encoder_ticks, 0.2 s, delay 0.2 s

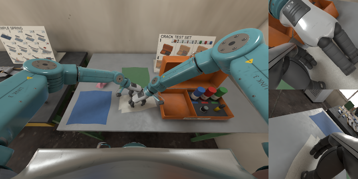R joints 100 12 -144 92 2 14 76, 395 -23 841, 0 3 -100, -13 99 3, 45, tips 15 17 124, 21 77 125, 4 77 125. L joints 83 16 -115 76 112 -26 -39, 469 -13 841, 0 -2 -100, -13 99 -2, 45, tips 15 -17 124, 21 -76 125, 4 -77 125. Torso joints 352. Base. Head 0 54. Camera 126 0 1398, 58 0 -81, 0 -100 0
3187,2185,412,3096,2065,2203,2913,45,15,17,124,21,77,125,4,77,125,2994,2232,737,2916,3318,1757,1600,45,15,-17,124,21,-76,125,4,-77,125,352,0,0,2048,2049,2666

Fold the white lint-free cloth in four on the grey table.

3181,2184,413,3091,2064,2202,2911,45,15,16,124,21,77,125,5,77,125,2988,2231,739,2911,3317,1758,1595,45,15,-16,124,21,-77,125,4,-77,125,352,0,0,2048,2049,2666
